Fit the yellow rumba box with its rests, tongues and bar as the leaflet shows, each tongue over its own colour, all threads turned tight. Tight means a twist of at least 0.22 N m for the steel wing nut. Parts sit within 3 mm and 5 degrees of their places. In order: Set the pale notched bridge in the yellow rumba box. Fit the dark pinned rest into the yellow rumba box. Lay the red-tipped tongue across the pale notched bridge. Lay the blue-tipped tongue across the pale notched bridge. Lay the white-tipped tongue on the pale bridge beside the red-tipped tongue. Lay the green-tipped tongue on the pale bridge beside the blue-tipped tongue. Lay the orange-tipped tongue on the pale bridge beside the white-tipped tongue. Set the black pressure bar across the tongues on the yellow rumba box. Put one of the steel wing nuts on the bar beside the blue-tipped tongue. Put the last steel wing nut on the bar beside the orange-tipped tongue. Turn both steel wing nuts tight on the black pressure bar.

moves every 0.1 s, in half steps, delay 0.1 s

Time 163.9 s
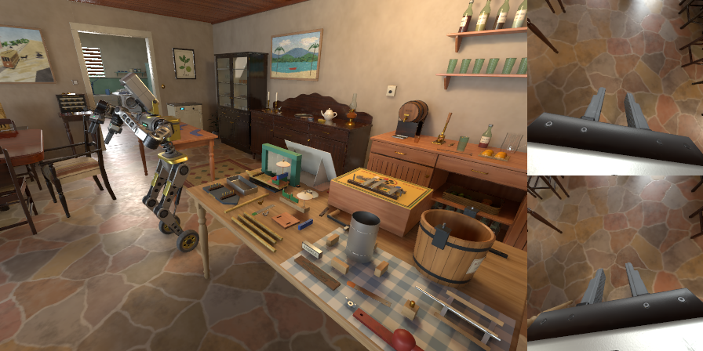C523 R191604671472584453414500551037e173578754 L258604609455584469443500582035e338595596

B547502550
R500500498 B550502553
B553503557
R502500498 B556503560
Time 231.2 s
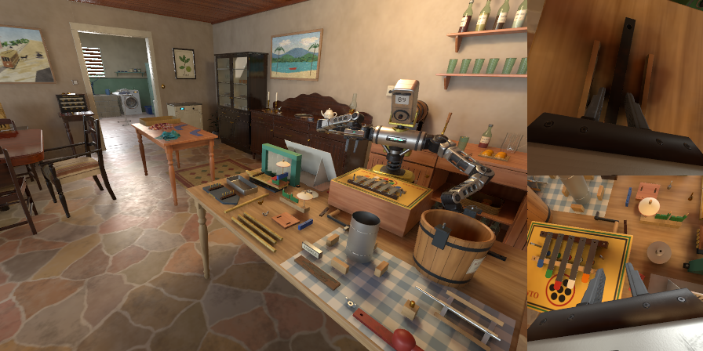C523 R630604598477583450410500543037e605583681 L744680487532587461423500436020e787617544

hold
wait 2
L500484500
L500464500
L498430498
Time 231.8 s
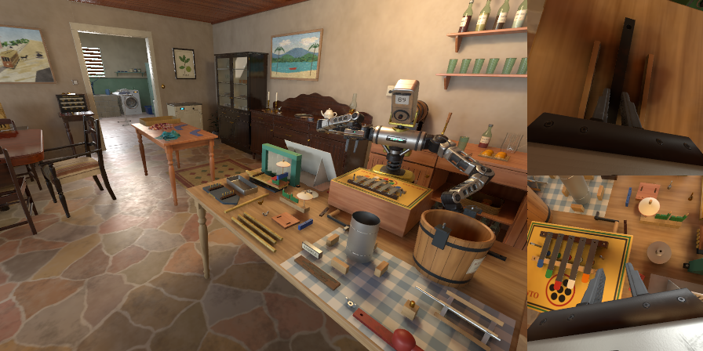C523 R630605597477583450410500543037e605583681 L744678487532587462423500436020e788616544

L498402500
L498388500
L498386502
L498386500
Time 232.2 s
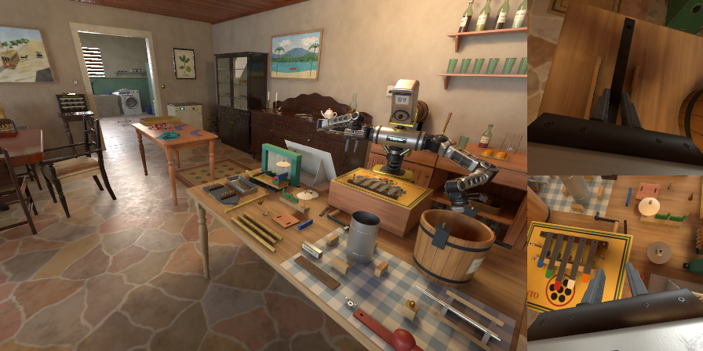C523 R630604597477583450410500543037e605583681 L744658487532587461423500436020e790608543

L498384500e496454491
L496386503500504498500
L491388506500508498500
L482388511500516500500e491454494
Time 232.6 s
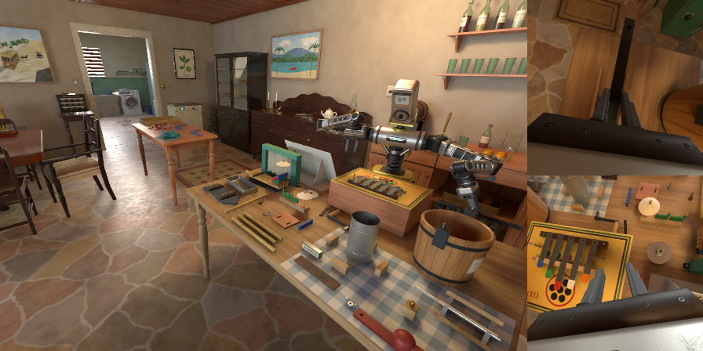C523 R630605597477583450410500543037e605583681 L743634488531587461422500438020e789599541

Re500500500 L474392515498522500500e495442497
L467404520498530500500e498438500
L462420523500536500500e498442502
L460438524500538500500e501454504
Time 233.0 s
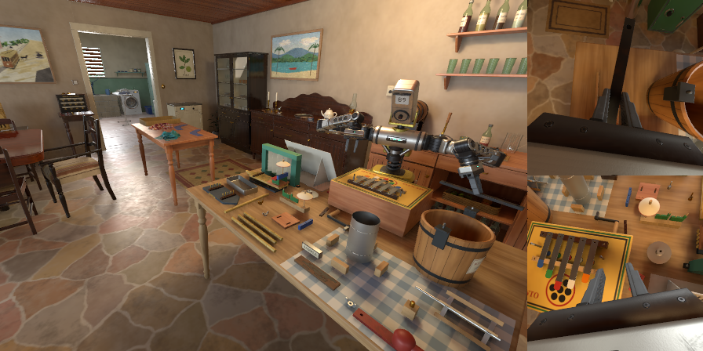C523 R630604597477583450410500543037e605583681 L737613491523587456411500454020e788587541

L460452526500538500500e501466504
L460462526500538500500e498480502
L460468526498536500500e498486502
L460474526498536500500
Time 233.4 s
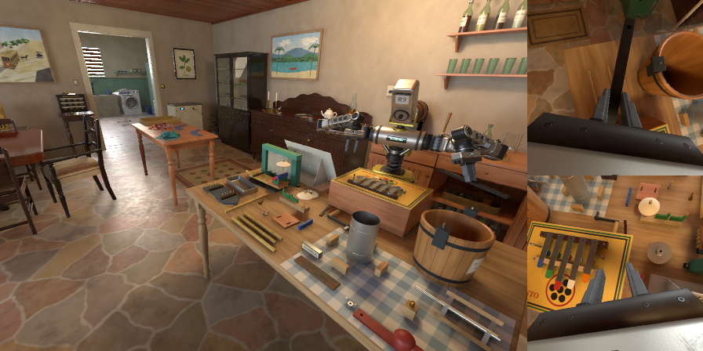C523 R630605597477583450410500543037e605583681 L728603497509587451402500482020e788582542

L460480526500538500500
L460484526500538500500
L460486527500538500500
L460490527500536500500
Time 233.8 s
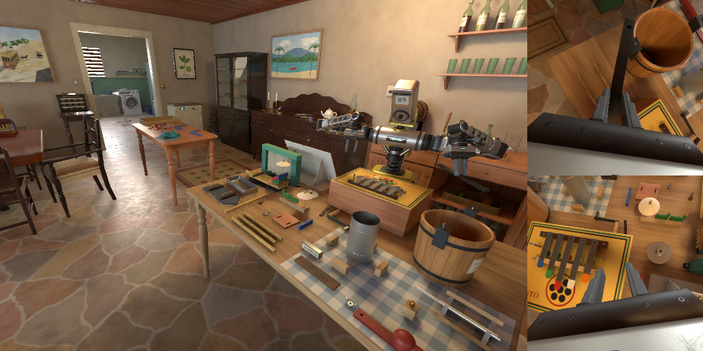C523 R630604597477583450410500543037e605583681 L720600502495587450401500510020e787581542

L460494527500536500500
L460496527498538500500
L461496529498538500500
L461496529500536500500
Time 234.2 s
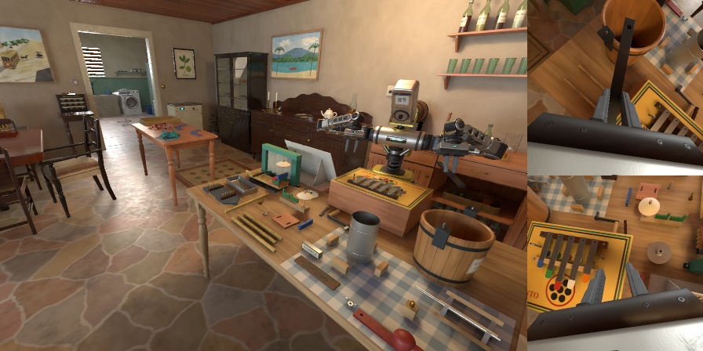C523 R630605597477583450410500543037e605583681 L711599508481586453408500538020e786581541

L461496529500538500500
L461496529500538500500
L463496529500536500500
L463496529500536500500
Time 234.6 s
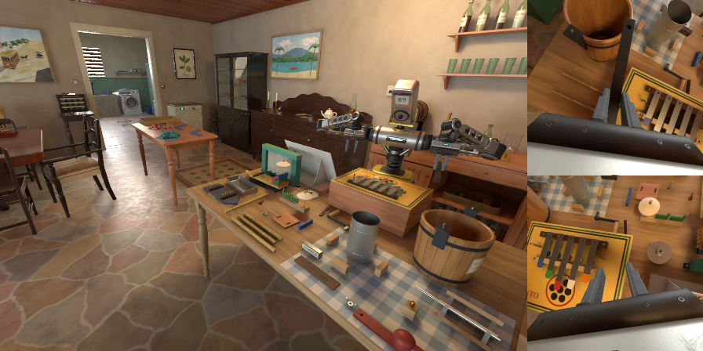C523 R630605597477583450410500543037e605583681 L702599514469587461422500563020e784582541

L461498531500538500500
L463498531500538500500
L463496531500538502500
L463496531500536502500e487496498
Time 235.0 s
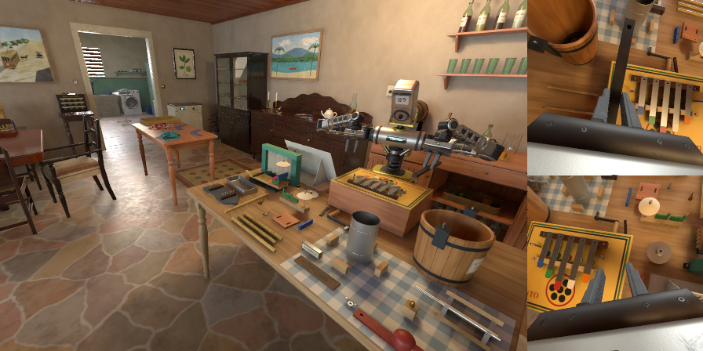C523 R630605597477583450410500543037e605583681 L694599521459587472444500583020e781583540

L463498529498536500500
L463496531498538500500
L465496531500538500500
L465496531500536502500
